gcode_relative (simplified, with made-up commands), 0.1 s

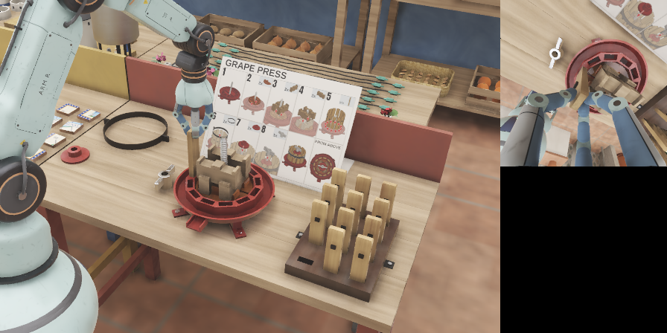R 470 -110 203, -1 1 -100, 2 -100 -1, 7, tips 0 -20 146, 5 4 144, -7 4 144. Base. Camera -554 -740 946, 74 35 -58, 43 -90 2

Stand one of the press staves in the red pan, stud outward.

G91 G1 X0.1 Y0.1 Z-7.5 A0.0 B0.0 C0.0 S6.0
